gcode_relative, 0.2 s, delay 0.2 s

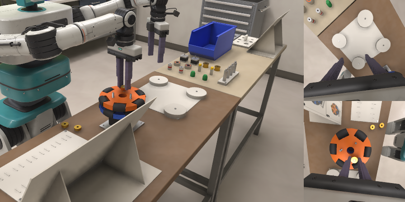R 433 84 1024, 0 0 -100, -99 12 0, 26. L 409 373 1052, 0 0 -100, 83 -56 0, 87. Base. Camera 1008 -764 1520, -41 78 -48, 87 49 6

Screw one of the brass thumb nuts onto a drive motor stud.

T1 G91 G1 X-0.2 Y-0.1 Z-0.3 A0.0 B-0.3 C-23.5 S16.8
